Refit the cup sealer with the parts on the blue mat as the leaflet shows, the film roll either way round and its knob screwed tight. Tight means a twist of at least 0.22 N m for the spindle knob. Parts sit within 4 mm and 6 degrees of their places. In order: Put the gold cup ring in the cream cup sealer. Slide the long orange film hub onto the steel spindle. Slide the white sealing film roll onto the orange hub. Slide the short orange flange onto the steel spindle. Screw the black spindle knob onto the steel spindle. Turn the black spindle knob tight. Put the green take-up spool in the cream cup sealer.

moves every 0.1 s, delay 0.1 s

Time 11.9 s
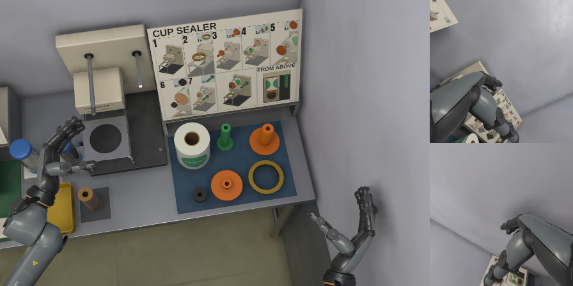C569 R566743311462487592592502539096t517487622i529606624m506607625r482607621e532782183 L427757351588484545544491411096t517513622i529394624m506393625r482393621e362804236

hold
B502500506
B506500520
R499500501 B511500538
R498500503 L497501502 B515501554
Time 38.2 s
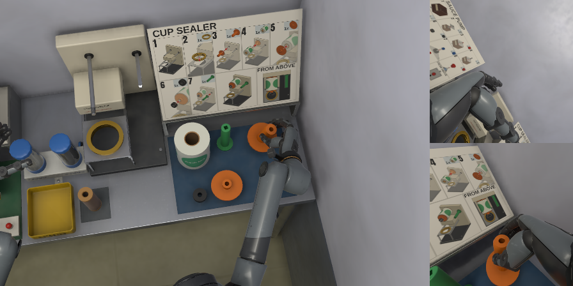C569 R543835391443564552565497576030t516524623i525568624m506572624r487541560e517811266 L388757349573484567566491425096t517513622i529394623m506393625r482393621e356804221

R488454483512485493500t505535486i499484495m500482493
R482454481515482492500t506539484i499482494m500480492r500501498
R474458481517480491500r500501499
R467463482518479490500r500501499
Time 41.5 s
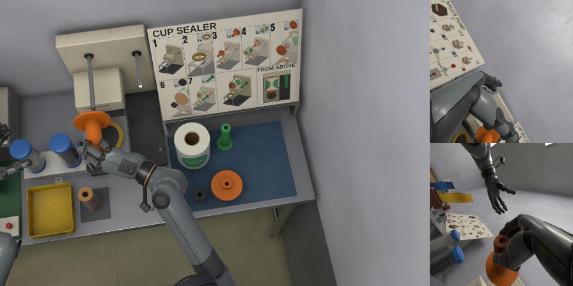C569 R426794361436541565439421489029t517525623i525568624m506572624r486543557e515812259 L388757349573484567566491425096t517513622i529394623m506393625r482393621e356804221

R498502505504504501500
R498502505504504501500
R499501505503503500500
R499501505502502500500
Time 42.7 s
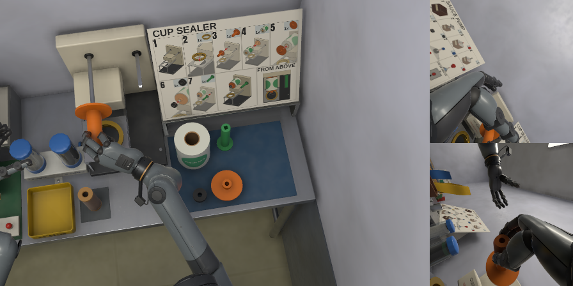C569 R425795367440535572439421488029t517525623i525568624m506572624r486543557e512813262 L388757349573484567566491425096t517513622i529394623m506393625r482393621e356804221

R500500504
R499499511
R497499521
R496500529
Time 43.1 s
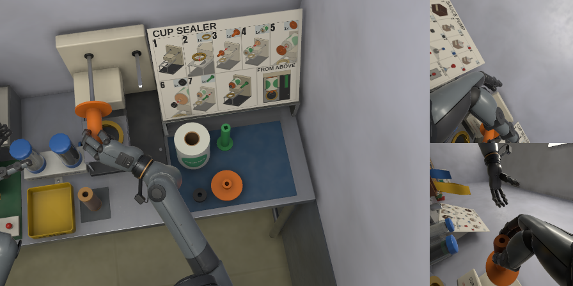C569 R424794369440535572439421488029t517525623i525568624m506572624r486543557e511813264 L388757349573484567566491425096t517513622i529394623m506393625r482393621e356804221

R496500534
R495499535
R495499534
R496499534
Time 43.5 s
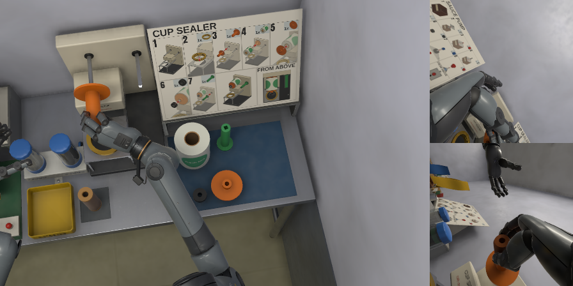C569 R422795383440535572439421488029t517525623i525568624m506572624r486543557e508812277 L388757349573484567566491426096t517513622i529394623m506393625r482393621e356804221

R496499534
R496498535
R496499533
R497499530
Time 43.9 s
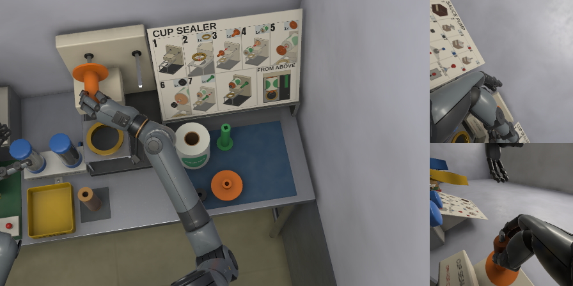C569 R420795398440535572439421488029t517525623i525568624m506571624r486543557e503809290 L388757349573484567566491426096t517513622i529394623m506393625r482393621e356804221

R498498523
R499498515
R500498509
R501499505
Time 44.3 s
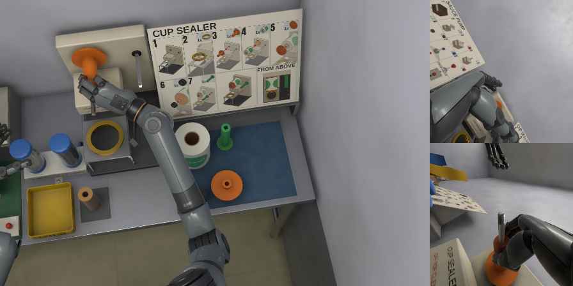C569 R418795408440536572439422488029t517525623i525568624m506571624r486543557e499806299 L387757349573484567566491426096t517513622i529394623m506393625r482393621e356804221

R501499504
R501499504500501501500
hold
hold
